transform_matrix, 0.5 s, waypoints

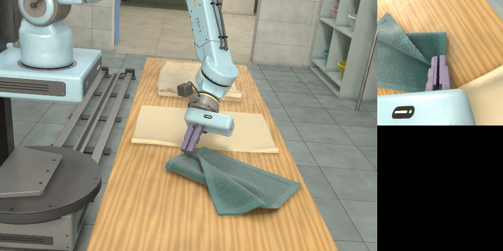R 474 -419 32, -30 -70 -64, -92 40 -1, 2. Camera 433 -1265 439, 4 92 -39, 100 -1 8
matrix: -0.262 -0.917 -0.302 0.474 -0.587 0.400 -0.704 -0.419 0.766 -0.007 -0.643 0.032; gripper: 0.002

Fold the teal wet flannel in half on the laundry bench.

matrix: -0.261 -0.917 -0.302 0.483 -0.588 0.399 -0.704 -0.407 0.766 -0.006 -0.643 0.034; gripper: 0.000
